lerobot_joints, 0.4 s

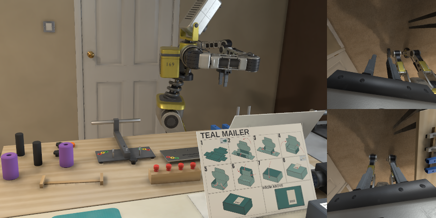R joints 88 10 -83 119 91 -97 94, 270 22 211, 0 0 -100, 26 -97 0, 52. L joints 74 76 -66 126 92 -100 34, 340 307 216, 0 1 -100, -26 -97 -1, 30. Torso joints 420. Base. Camera -239 -2095 670, 7 96 -28, 100 -6 4
{"right_j1.pos": 87.9, "right_j2.pos": 9.8, "right_j3.pos": -82.9, "right_j4.pos": 119.3, "right_j5.pos": 91.5, "right_j6.pos": -97.0, "right_j7.pos": 94.3, "right_grip.pos": 47, "left_j1.pos": 74.1, "left_j2.pos": 76.2, "left_j3.pos": -65.6, "left_j4.pos": 125.7, "left_j5.pos": 91.9, "left_j6.pos": -99.6, "left_j7.pos": 34.0, "left_grip.pos": 27, "t1.pos": 419.6, "forward.pos": 0.0, "left.pos": 0.0, "turn_left.pos": 0.0}

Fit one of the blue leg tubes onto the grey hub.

{"right_j1.pos": 87.9, "right_j2.pos": 9.9, "right_j3.pos": -82.9, "right_j4.pos": 119.5, "right_j5.pos": 91.5, "right_j6.pos": -97.0, "right_j7.pos": 94.3, "right_grip.pos": 47, "left_j1.pos": 74.1, "left_j2.pos": 76.2, "left_j3.pos": -65.6, "left_j4.pos": 125.8, "left_j5.pos": 91.9, "left_j6.pos": -99.6, "left_j7.pos": 34.0, "left_grip.pos": 27, "t1.pos": 419.6, "forward.pos": 24.2, "left.pos": -2.8, "turn_left.pos": -12.7}
